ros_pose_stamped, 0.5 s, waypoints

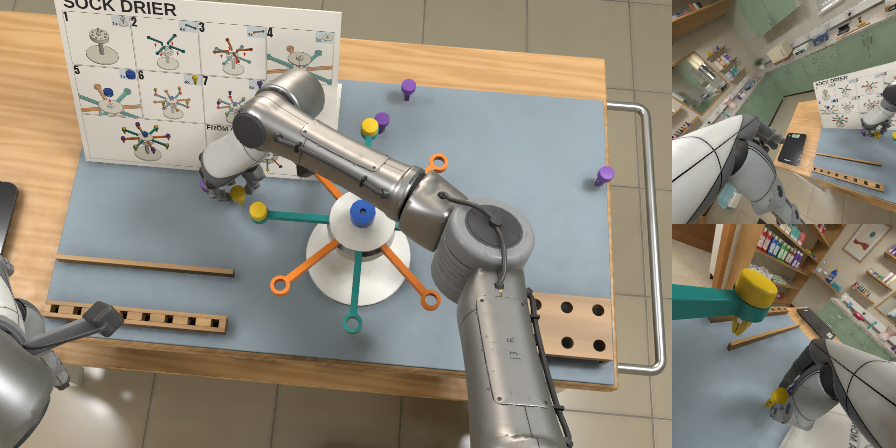R 716 -346 59, 0 0 -100, 37 93 0, 10, tips 15 31 135, 17 67 136, 7 47 80, -11 43 71. L 559 -49 483, 0 0 -100, -100 0 0, 104, tips 9 10 133, 25 -112 135, 6 -113 135, -11 -113 131. Base. Camera 258 -165 1165, 27 -23 -94, -64 -77 1
right_pose: {position: {x: 0.7160, y: -0.3459, z: 0.0590}, orientation: {x: 0.187, y: 0.982, z: -0.001, w: 0.000}}
right_gripper: {position: 0.0104}
right_thumb: {thumb_x: 0.0152, thumb_y: 0.0306, thumb_z: 0.1348}
right_index: {index_x: 0.0166, index_y: 0.0672, index_z: 0.1359}
right_middle: {middle_x: 0.0070, middle_y: 0.0471, middle_z: 0.0802}
right_ring: {ring_x: -0.0111, ring_y: 0.0431, ring_z: 0.0712}
left_pose: {position: {x: 0.5589, y: -0.0493, z: 0.4829}, orientation: {x: -0.707, y: 0.707, z: 0.001, w: 0.000}}
left_gripper: {position: 0.1037}
left_thumb: {thumb_x: 0.0088, thumb_y: 0.0099, thumb_z: 0.1331}
left_index: {index_x: 0.0249, index_y: -0.1125, index_z: 0.1348}
left_middle: {middle_x: 0.0065, middle_y: -0.1126, middle_z: 0.1353}
left_ring: {ring_x: -0.0114, ring_y: -0.1132, ring_z: 0.1313}
base: {forward: 0.0000, left: 0.0000, turn_left: 0.000}

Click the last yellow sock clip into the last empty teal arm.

right_pose: {position: {x: 0.7135, y: -0.3463, z: 0.1276}, orientation: {x: 0.187, y: 0.982, z: -0.001, w: 0.000}}
right_gripper: {position: 0.0000}
right_thumb: {thumb_x: 0.0174, thumb_y: 0.0494, thumb_z: 0.1288}
right_index: {index_x: 0.0198, index_y: 0.0502, index_z: 0.1294}
right_middle: {middle_x: 0.0071, middle_y: 0.0473, middle_z: 0.0737}
right_ring: {ring_x: -0.0111, ring_y: 0.0435, ring_z: 0.0661}
left_pose: {position: {x: 0.5591, y: -0.0493, z: 0.4828}, orientation: {x: -0.707, y: 0.707, z: 0.001, w: 0.000}}
base: {forward: -0.0001, left: -0.0001, turn_left: 0.000}
